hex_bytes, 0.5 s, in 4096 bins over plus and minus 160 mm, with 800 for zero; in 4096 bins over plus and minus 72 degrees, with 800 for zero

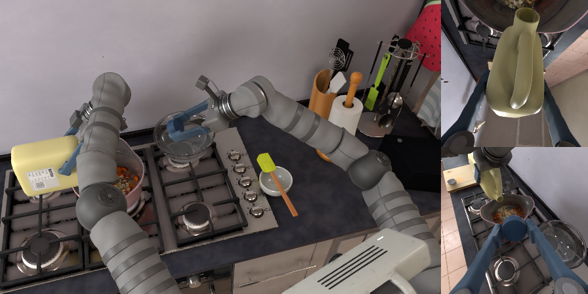R -111 763 777, -79 59 18, 13 -13 98, 43. L -426 838 737, -63 74 -22, 32 -1 -95, 86. Camera 1122, 0 73 68, 100 0 0

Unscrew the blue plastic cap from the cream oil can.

800800800800800800B2C7C58078898028DD80057D
